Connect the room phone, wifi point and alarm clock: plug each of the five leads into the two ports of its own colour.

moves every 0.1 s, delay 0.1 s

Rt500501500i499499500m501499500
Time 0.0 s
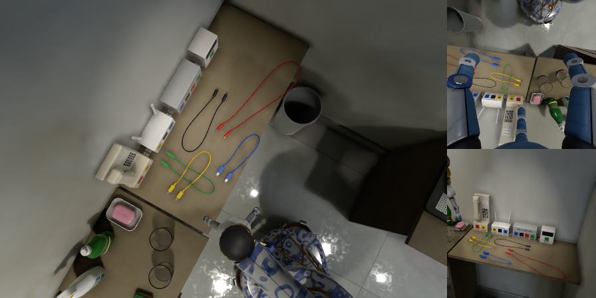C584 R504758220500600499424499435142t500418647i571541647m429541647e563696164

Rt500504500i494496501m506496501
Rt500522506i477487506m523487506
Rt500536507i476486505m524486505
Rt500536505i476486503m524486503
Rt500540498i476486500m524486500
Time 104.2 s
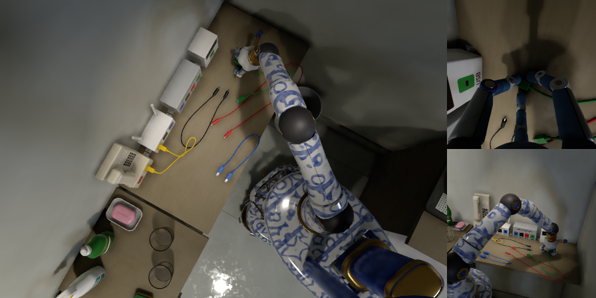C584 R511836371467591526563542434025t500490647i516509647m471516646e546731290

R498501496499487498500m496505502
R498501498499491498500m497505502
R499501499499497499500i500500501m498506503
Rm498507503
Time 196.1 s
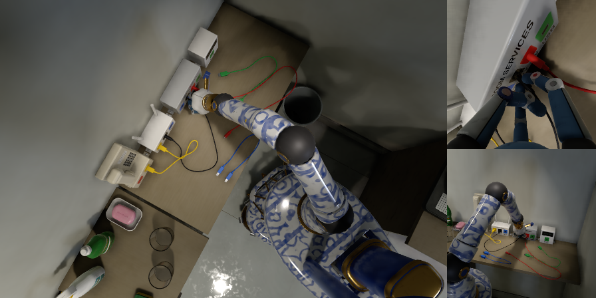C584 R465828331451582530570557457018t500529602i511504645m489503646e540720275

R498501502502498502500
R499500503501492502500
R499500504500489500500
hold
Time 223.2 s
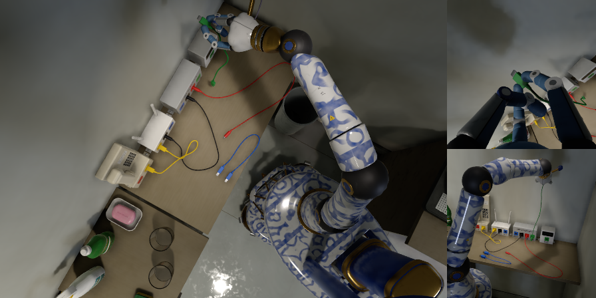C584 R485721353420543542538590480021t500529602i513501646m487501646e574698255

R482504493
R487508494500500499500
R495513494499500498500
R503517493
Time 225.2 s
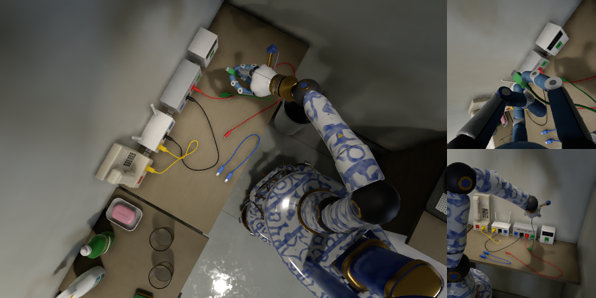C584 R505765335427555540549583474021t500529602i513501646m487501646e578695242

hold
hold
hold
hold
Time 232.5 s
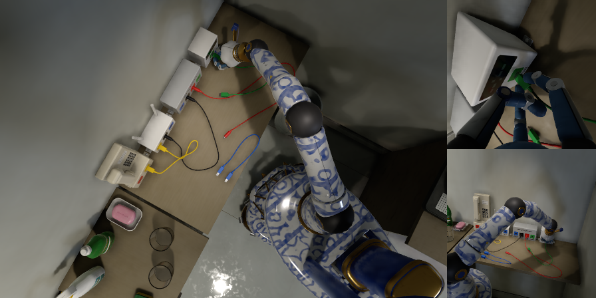C584 R489828373448581527571558461022t500529602i512505646m486504647e549734294

R495502501501502504500
R496503502499499507500
R496502504497496506500
R496501504496494503500
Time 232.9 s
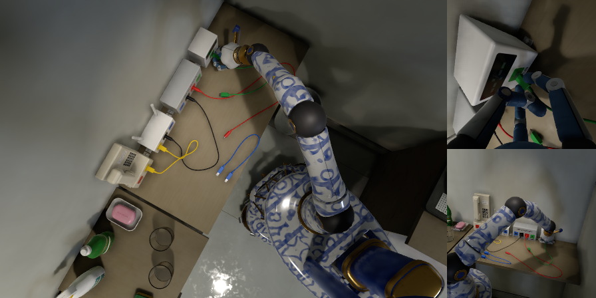C584 R489828373445578529567562460022t500529602i512505646m486504647e551733294

R495501503497496499500
R494501502499499497500
R494501501502501498500
R494501501503502500500
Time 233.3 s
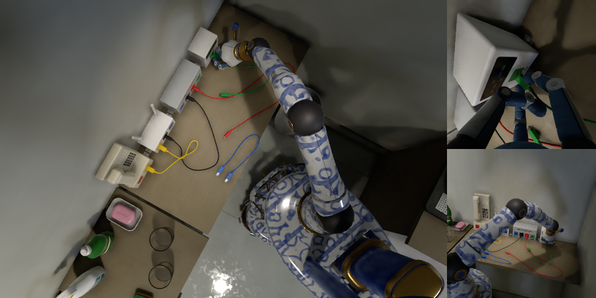C584 R489828374445580524570560461022t500529602i512505646m486505647e551735296

hold
hold
hold
R495502503499497504500
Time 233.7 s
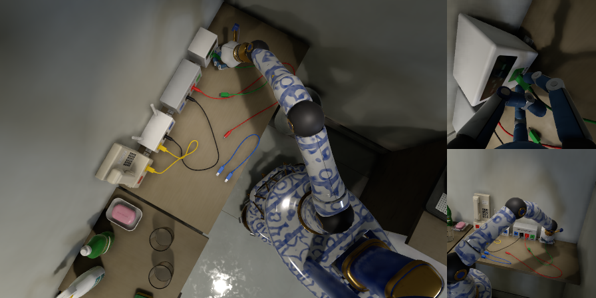C584 R489828374445580526569560461022t500529602i512505646m486505647e551734295

R495502504498495507500
R495501504498495503500
R493500503499497497500
R491500501502502494500
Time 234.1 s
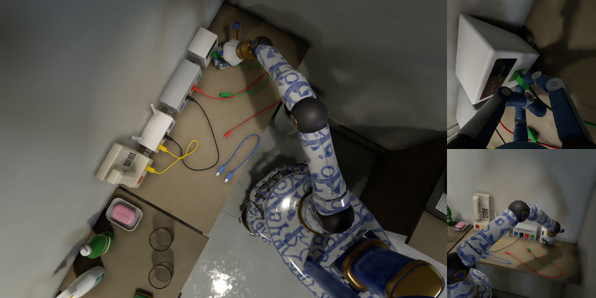C584 R489828374441578521570562463022t500529602i512505646m486505647e553737297

R491500500504507493500
R491500499504509496500
R492501500504509500500e496493493
R494503502502504505500e509498503
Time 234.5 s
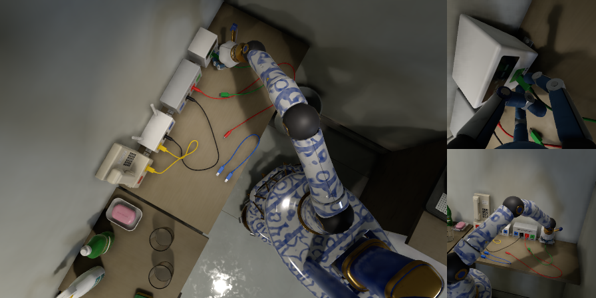C584 R488828374450581529570558459022t500529602i512506646m486506647e547734293

R495504503500498508500e518505512
R495503504497493506500e515512515
R495501505496490503500e505515512
R494501504497494499500e494511505
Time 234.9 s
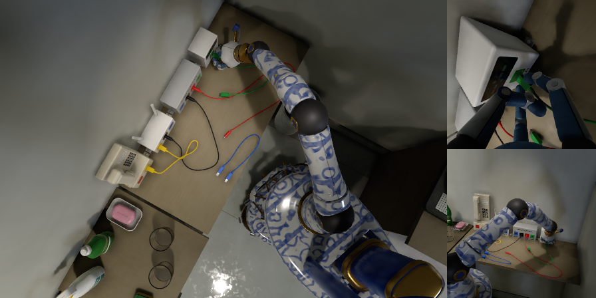C584 R489828374443578525568562461022t500529602i512506646m486506647e553734296

R492501502499500496500e487504497
R492500501501503498500e492499496
R493501500503503501500
hold
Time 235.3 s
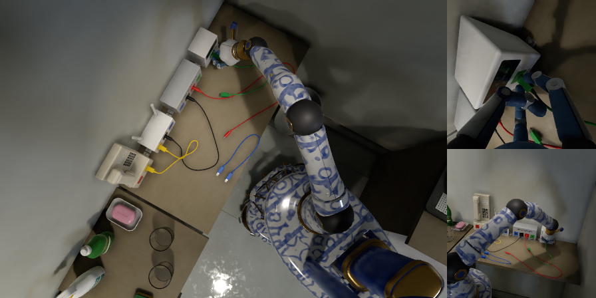C584 R488828374445580524570560461022t500529602i512505646m486505647e551736296

R496501501501501501500
hold
hold
hold
R495501501
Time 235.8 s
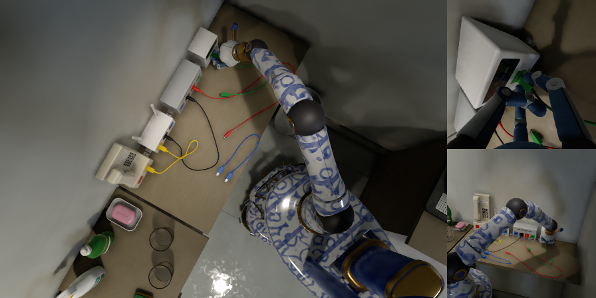C584 R488828374445579526569561461022t500529602i513505646m486505646e551735296

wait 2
Ri496503501m506502500
Ri494504501m509503500
Ri491504500m513503499
Ri487500497m516499496
Ri484495493m518493492
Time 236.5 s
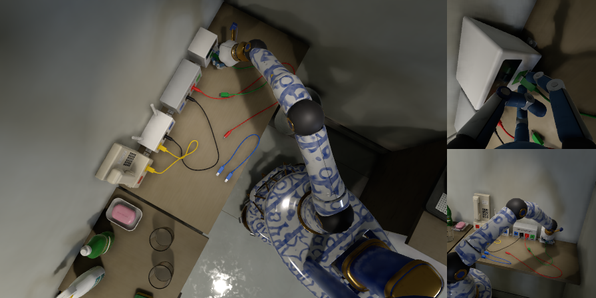C584 R487828374445579526569561461027t500529602i514510650m487511649e551735296

hold
hold
hold
hold
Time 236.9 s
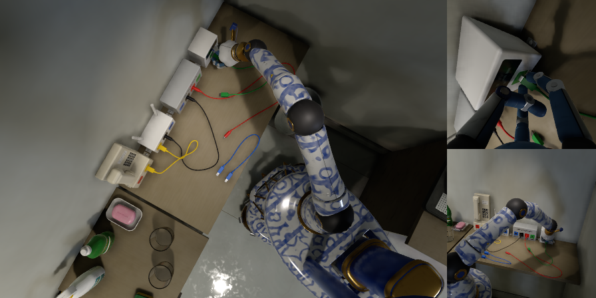C584 R487828374445579526569561461026t500529602i514510650m487510650e551735296

R499500500
R500500500
R500500500
hold
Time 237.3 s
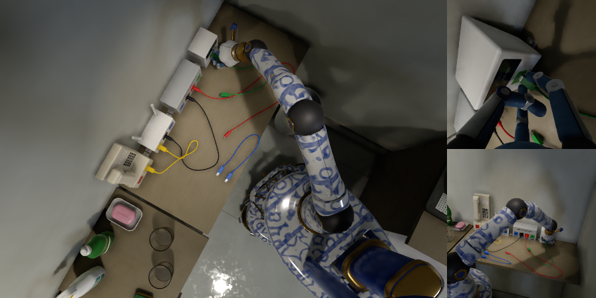C584 R487828374445579526569561461025t500529602i514509650m487510650e551735296

hold
Ri485490491m513490492
Rm513489491
Rm514491491
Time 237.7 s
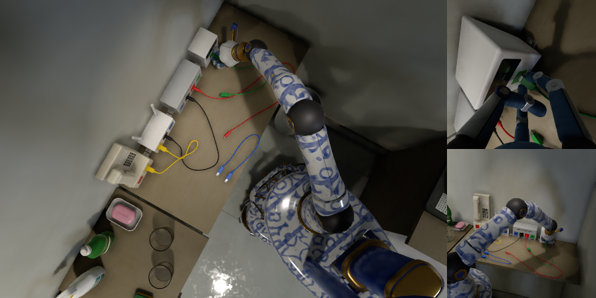C584 R487828374445579526569561461024t500529602i514508649m487509649e551735296

Ri485495493m514494493
hold
hold
hold
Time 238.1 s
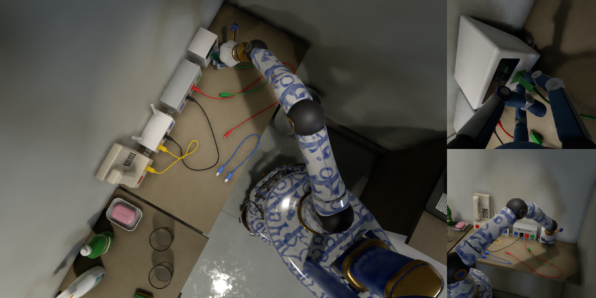C584 R488828374445579526569561461023t500529602i514505648m487506648e551735296

hold
hold
R504500497
R511501494501499500500
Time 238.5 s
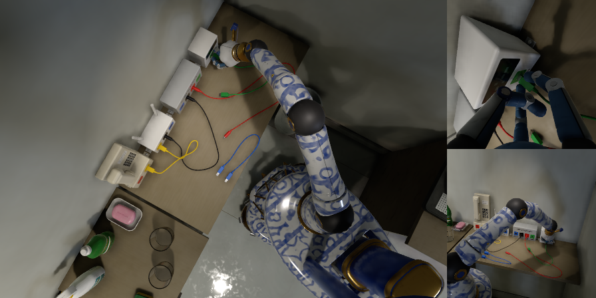C584 R488828374445579526569561461023t500529602i514505648m487506648e551735296

R515504493502496501500
R516508494502494502500
R514513495503492503500
R512514495503491503500
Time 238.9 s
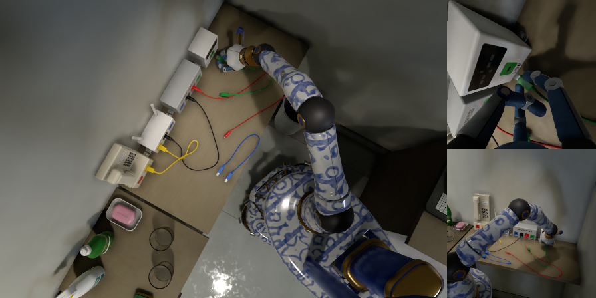C584 R494831371442578525570563467022t500529602i514503648m487503648e558733297

R508512497502494502500
R503510499
R500506500
hold
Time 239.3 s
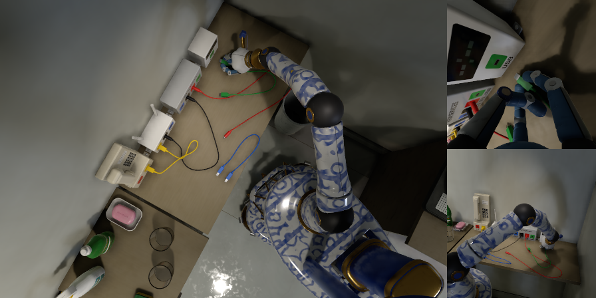C584 R496836370438575523571566474022t500529602i514503648m487503648e564736301

R501500500
hold
Ri504502500m496502500
Ri507504500m493504500
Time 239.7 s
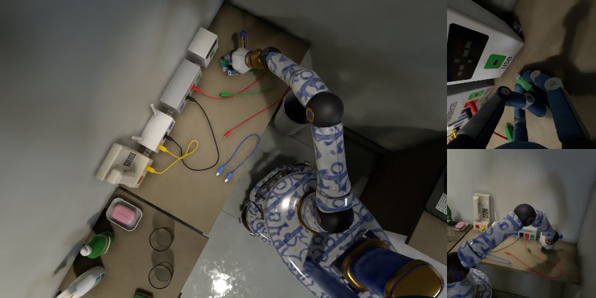C584 R496836370438575523571566474022t500529602i514503648m487503648e564736301

Ri509506500m491506500
Ri506504500
Ri500502500m500503500
Ri495501500m505502500
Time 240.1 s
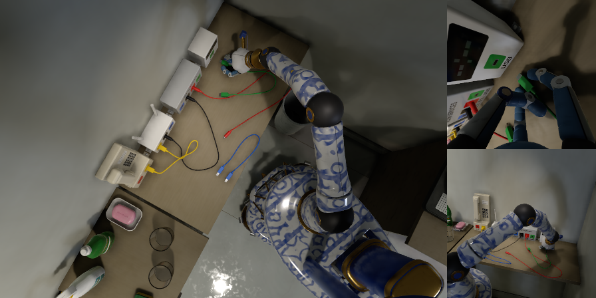C584 R496836370438575523571566474033t500529602i521508647m479507648e564736301

Rm509502499
Rm511501498
Ri497500499m509501498
Rm505499499
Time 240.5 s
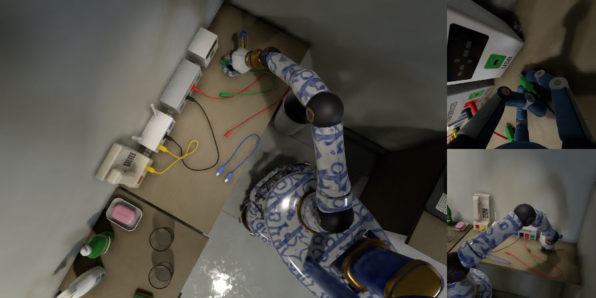C584 R496836370438575523571566474026t500529602i517508647m487509647e564736301

Ri497500499m501498500
Ri496500498m496497500
Rm493497500
Ri496499498m491498500
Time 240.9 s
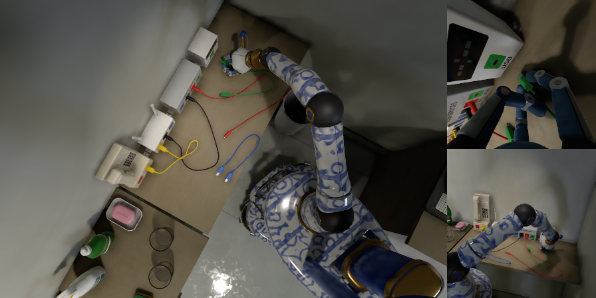C584 R496836370438575523571566474026t500529602i516508647m485507647e564736301

Ri498499499m492500499
Ri501500501m499502500
Ri503501501m504503500
Ri503502501m505503500
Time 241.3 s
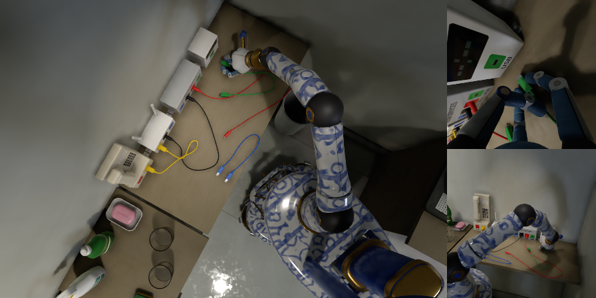C584 R496836370438575523571566474029t500529602i514508646m479507647e564736301

hold
Rm502501500
R500500500
hold
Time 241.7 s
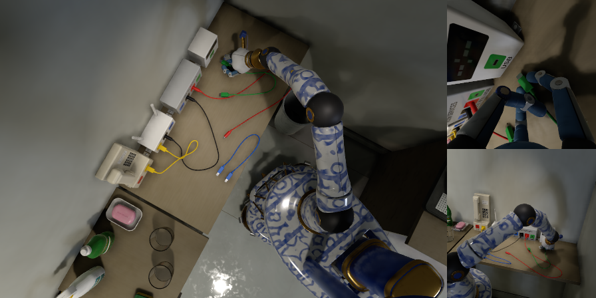C584 R496836370438575523571566474029t500529602i516509647m483509647e564736301

Ri503502500m498502500
Ri506504500m496502500
Ri509506500m495503500
Ri510508500m494503500
Ri509508502m496503501
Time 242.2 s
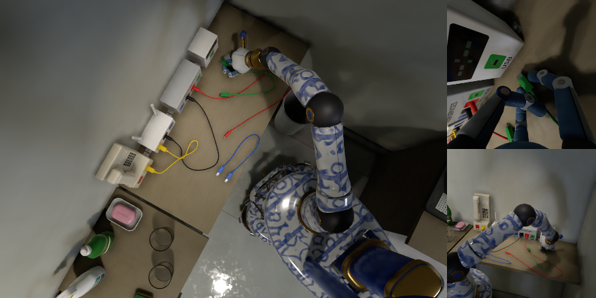C584 R496836370438575523571566474033t500529602i520511646m481510646e564736301

Ri506507503
Ri501505504m501501502
Ri495502504m504499502
Ri491500502m508498501
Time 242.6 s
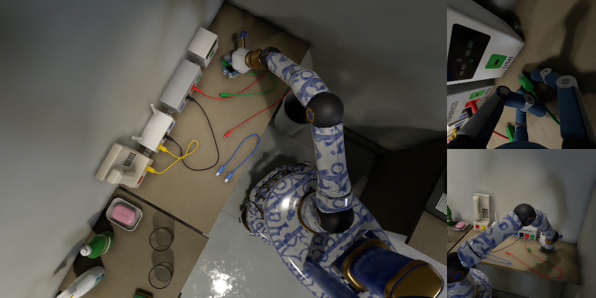C584 R496836370438575523571566474038t500529602i523513646m478511647e564736301

hold
Ri500501498m501499498
Ri505503497m497501497
Ri509505498m492503498
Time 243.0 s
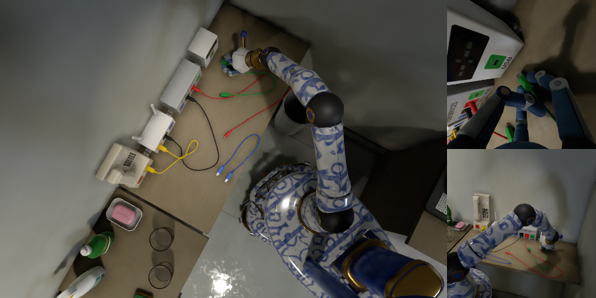C584 R497836370439575523571566474028t500529602i516510647m484509648e564736301

Ri509506498m496501499
Ri508505501m499500501
Ri505504503m502499501
R504499498500502500500i497500504
